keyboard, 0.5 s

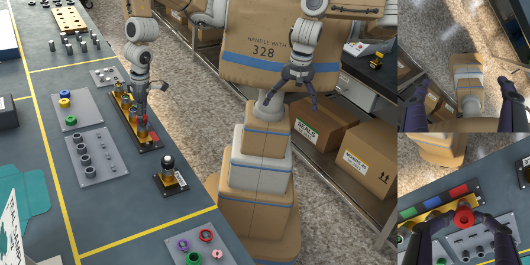R -159 740 986, 0 100 -1, 1 -1 -100, 31, tips 0 -23 145, 0 24 145. L 306 635 941, 0 100 0, -99 0 15, 126, tips 0 75 146, 0 -74 147. Base. Camera 828, 2 63 78, 100 -4 0

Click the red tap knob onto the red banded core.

R> r1 s1 e1 x16 index 0 0 1 L> d1 s1
